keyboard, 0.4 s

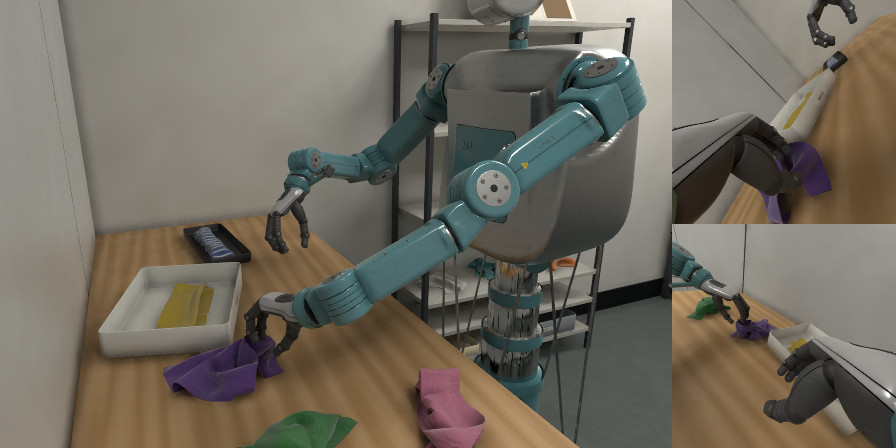R -105 389 1144, 25 91 -33, -80 0 -61, 40, tips 15 19 124, 21 74 125, 4 75 125. L -129 465 830, -34 91 23, 75 40 -53, 28, tips 15 -25 125, 21 -68 126, 4 -69 126. Base. Camera 532, -1 29 96, 100 2 0

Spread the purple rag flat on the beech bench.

L> a3 f11 w3 k2 q4 j4 x7 thumb 0 3 0 index 0 -1 0 middle 0 -2 0
